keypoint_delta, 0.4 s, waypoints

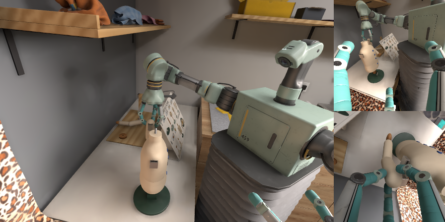R -36 390 636, -2 100 -9, -21 -10 -97, 29, tips 0 -15 146, 23 10 149, -26 11 148. L 247 326 209, -21 7 98, 90 -37 22, 142, tips 0 82 147, 71 -41 147, -71 -41 147. Base. Camera 731, 4 47 88, 100 -8 0

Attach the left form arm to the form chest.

R510503498497499483505502516t500512494i474489487m525490490 L501500500499500501499500499 B500500500
